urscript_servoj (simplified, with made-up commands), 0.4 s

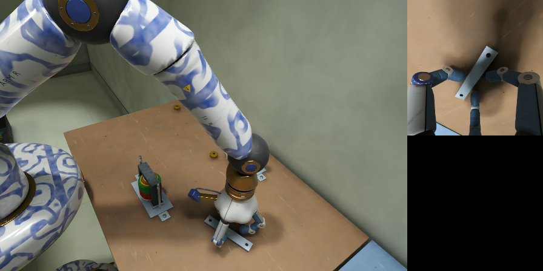R joints 29 47 -2 96 2 38 -53, 483 -253 861, -1 0 -100, 93 36 -1, 42, tips 0 -29 133, 25 15 132, -25 14 132. Torso joints 582. Base. Camera 216 -487 1430, 45 63 -64, 84 -54 6
servoj([0.5135, 0.8149, -0.0329, 1.6754, 0.0337, 0.6604, -0.9333])
rq_move(180)
set_thumb([0.000, -0.029, 0.133])
set_index([0.025, 0.015, 0.132])
set_middle([-0.025, 0.014, 0.132])
set_torso([0.582])
set_base([0.000, 0.000, 0.0000])

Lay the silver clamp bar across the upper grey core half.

servoj([0.5142, 0.8361, -0.0314, 1.6754, 0.0339, 0.6385, -0.9331])
set_thumb([0.000, -0.029, 0.132])
set_middle([-0.025, 0.015, 0.132])
set_base([0.000, 0.000, -0.0001])
